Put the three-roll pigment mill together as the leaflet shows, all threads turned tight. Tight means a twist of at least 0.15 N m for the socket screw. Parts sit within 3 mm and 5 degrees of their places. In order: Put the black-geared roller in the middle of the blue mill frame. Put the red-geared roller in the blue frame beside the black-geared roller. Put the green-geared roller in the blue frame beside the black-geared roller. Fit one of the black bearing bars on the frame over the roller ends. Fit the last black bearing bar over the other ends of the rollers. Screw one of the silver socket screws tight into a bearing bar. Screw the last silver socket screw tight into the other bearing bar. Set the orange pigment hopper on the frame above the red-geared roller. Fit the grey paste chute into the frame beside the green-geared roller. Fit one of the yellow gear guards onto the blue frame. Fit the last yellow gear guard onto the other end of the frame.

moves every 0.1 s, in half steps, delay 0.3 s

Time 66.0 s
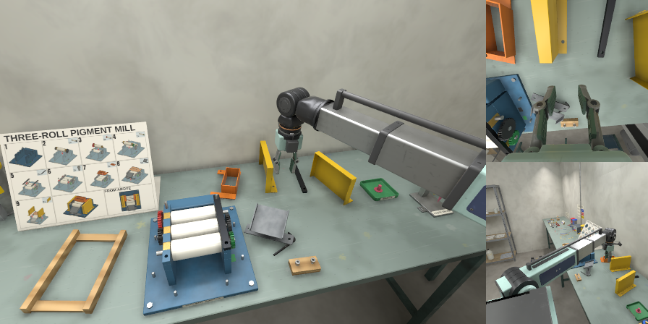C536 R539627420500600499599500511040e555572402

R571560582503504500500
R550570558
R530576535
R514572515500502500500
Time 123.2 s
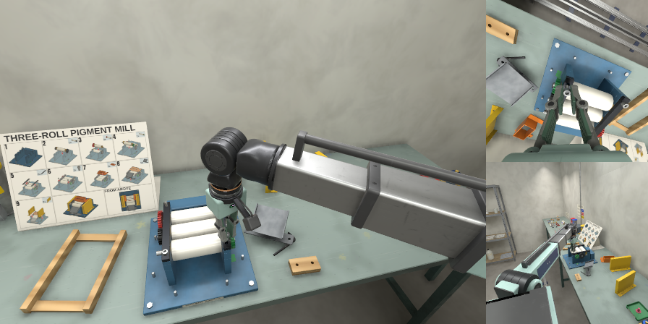C536 R490623347499600500419499441012e514568337

R500514500
R500514500
R500516500
R500516500
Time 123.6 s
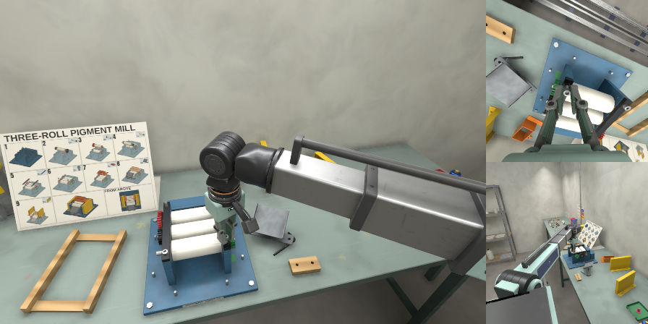C536 R490625347499600500419499441012e513569337

R500512500
R500500500
hold
hold
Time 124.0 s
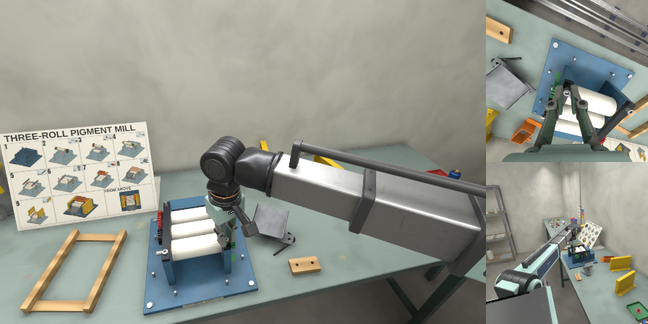C536 R490627347499600499419499441012e513571337

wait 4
R500500500501522499500
R500502500501556499500
R500504500500586500500
R500504500500602500500
R500504500499608499500
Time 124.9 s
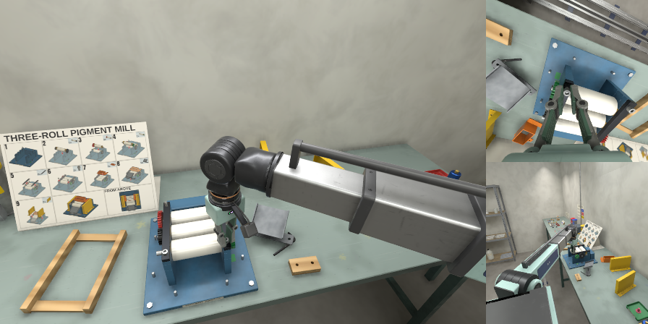C536 R490627347499600500413499450012e513571337

R500504500499610499500
R500504500499612499500
R500504500499612499500
R500502500499612499500
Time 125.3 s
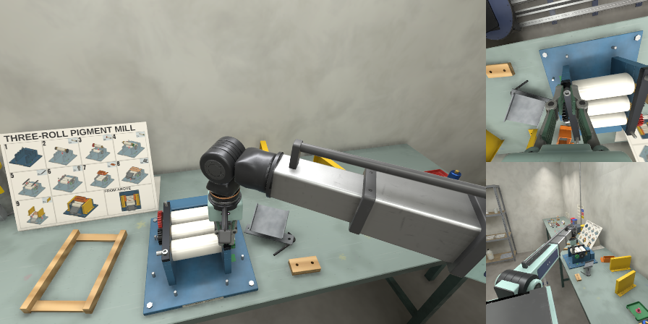C536 R490627347499600500400499507012e513571337

R500504500499612499500
R500502500499612499500
R500504500499612499500
R500504500499610499500
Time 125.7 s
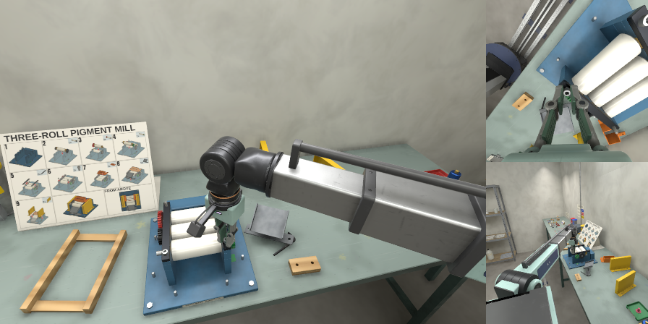C536 R490627347500600500424500565012e513571337

R500502500499610499500
R500504500499610499500
R500504500499612499500
R500502500499612499500
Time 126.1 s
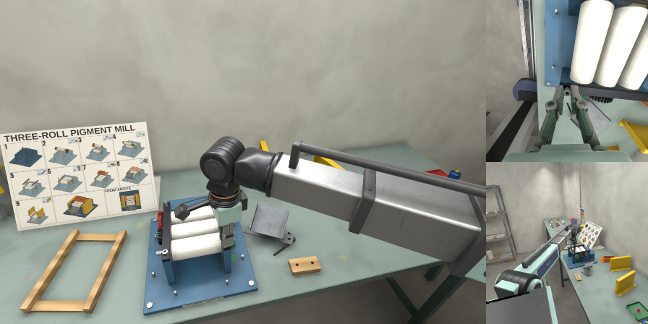C536 R490628347500600499477500597012e513571337

R500502500499612499500
R500502500499612499500
R499504501499612501500
R499504501499610501500
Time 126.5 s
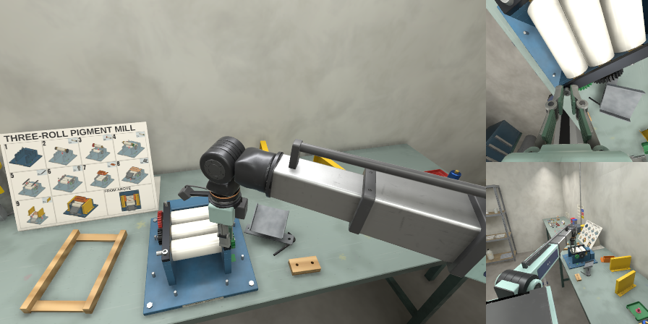C536 R490628347500600499539501592012e513571337

R499502501499610501500
R499502501499610499500
R499504501499612499500
R499502501499612499500
